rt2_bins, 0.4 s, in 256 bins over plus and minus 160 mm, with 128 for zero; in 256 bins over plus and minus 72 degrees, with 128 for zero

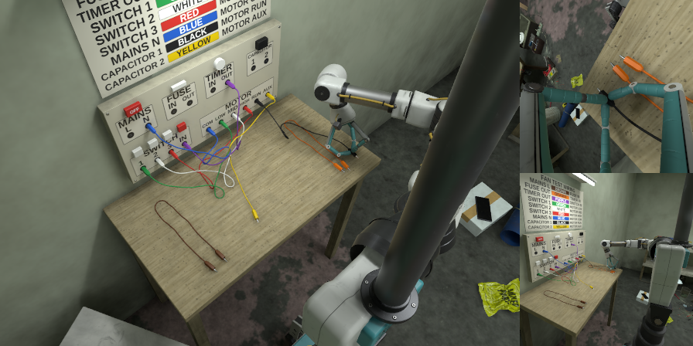R 393 -516 7, -51 -2 -86, 86 3 -51, 6, tips 0 -5 164, 11 4 167, -11 4 167. Base. Camera -17 295 1036, 44 -41 -80, -66 -75 1

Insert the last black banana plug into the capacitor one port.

0 128 128 129 128 128 128 255 128 128 128 128 128 128 128 128 128 128 128 128
